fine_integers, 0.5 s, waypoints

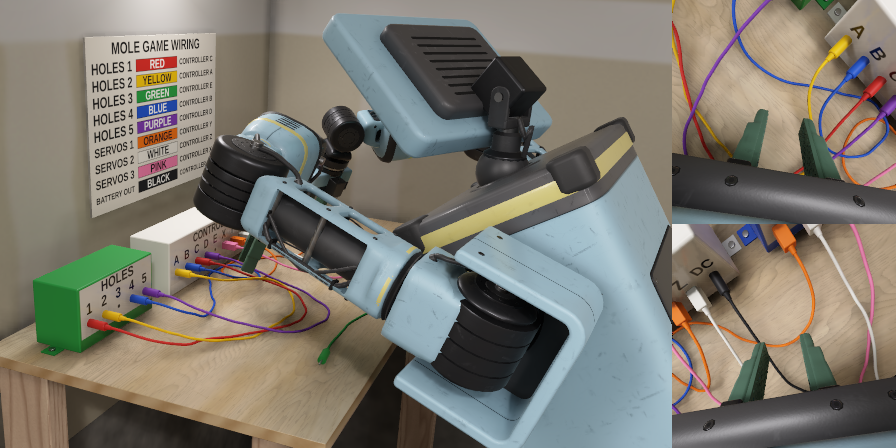R 606 -293 82, 36 -6 -93, -20 -98 -2, 34. L 555 -9 81, 30 23 -93, 66 -75 3, 34. Base. Camera -98 927 506, 44 -85 -30, -88 -48 6
60648,-29299,8228,30520,-3130,5719,3371,55546,-882,8134,-27845,-10613,-5553,3373,0,0,0

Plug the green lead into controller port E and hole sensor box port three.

51545,-40335,7178,27706,-11371,4696,3371,46268,2618,7140,-23832,-17078,-4327,3373,8,-11,-1
